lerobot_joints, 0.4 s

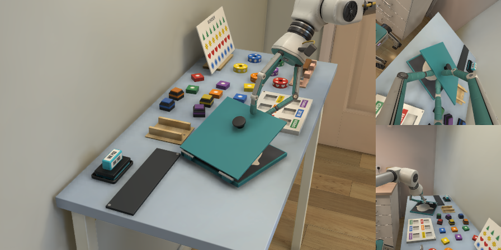R joints 106 88 -93 143 100 -52 51, 480 -190 99, 31 59 -75, 94 -8 33, 18, tips 0 -16 199, 13 8 199, -13 7 199. Torso joints 253. Base. Camera 335 824 648, 26 -83 -50, -95 -30 0
{"j1.pos": 106.3, "j2.pos": 88.5, "j3.pos": -93.5, "j4.pos": 142.8, "j5.pos": 100.4, "j6.pos": -52.1, "j7.pos": 50.9, "grip.pos": 10, "thumb_x.pos": 0.0, "thumb_y.pos": -16.5, "thumb_z.pos": 199.2, "index_x.pos": 13.4, "index_y.pos": 7.7, "index_z.pos": 198.7, "middle_x.pos": -12.8, "middle_y.pos": 6.5, "middle_z.pos": 199.1, "t1.pos": 252.6, "forward.pos": 0.0, "left.pos": 0.0, "turn_left.pos": 0.0}

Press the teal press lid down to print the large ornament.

{"j1.pos": 98.4, "j2.pos": 94.6, "j3.pos": -99.5, "j4.pos": 141.8, "j5.pos": 100.4, "j6.pos": -38.5, "j7.pos": 37.0, "grip.pos": 17, "thumb_x.pos": 0.0, "thumb_y.pos": -23.3, "thumb_z.pos": 199.7, "index_x.pos": 17.6, "index_y.pos": 10.2, "index_z.pos": 199.3, "middle_x.pos": -17.4, "middle_y.pos": 9.9, "middle_z.pos": 199.7, "t1.pos": 252.7, "forward.pos": -0.1, "left.pos": 0.2, "turn_left.pos": 0.0}
